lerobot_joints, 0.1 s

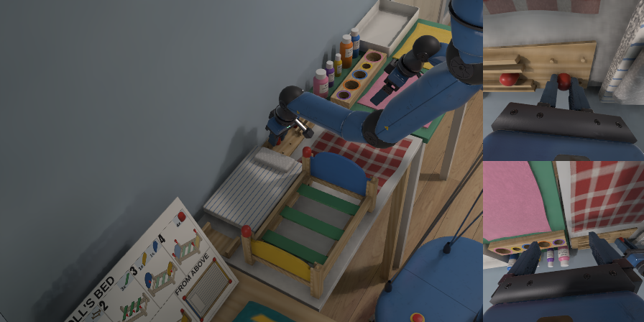R joints -18 -11 118 -4 -78 7, 459 -110 130, 49 9 -87, -18 98 0, 94. L joints -4 25 58 0 -63 -2, 653 178 26, 34 -3 -94, 9 100 0, 25. Torso joints 741. Base. Camera -254 1136 1312, 52 -46 -72, -72 -68 -9
{"right_j1.pos": -17.5, "right_j2.pos": -10.8, "right_j3.pos": 118.4, "right_j4.pos": -3.6, "right_j5.pos": -77.9, "right_j6.pos": 7.0, "right_grip.pos": 100, "left_j1.pos": -3.7, "left_j2.pos": 25.2, "left_j3.pos": 57.6, "left_j4.pos": 0.4, "left_j5.pos": -62.8, "left_j6.pos": -1.5, "left_grip.pos": 27, "t1.pos": 741.3, "forward.pos": 0.0, "left.pos": 0.0, "turn_left.pos": 0.0}

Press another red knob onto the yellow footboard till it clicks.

{"right_j1.pos": -17.5, "right_j2.pos": -10.8, "right_j3.pos": 118.4, "right_j4.pos": -3.6, "right_j5.pos": -77.9, "right_j6.pos": 7.0, "right_grip.pos": 100, "left_j1.pos": -3.7, "left_j2.pos": 25.1, "left_j3.pos": 57.7, "left_j4.pos": 0.4, "left_j5.pos": -62.9, "left_j6.pos": -1.5, "left_grip.pos": 0, "t1.pos": 741.3, "forward.pos": -0.1, "left.pos": -0.1, "turn_left.pos": 0.0}
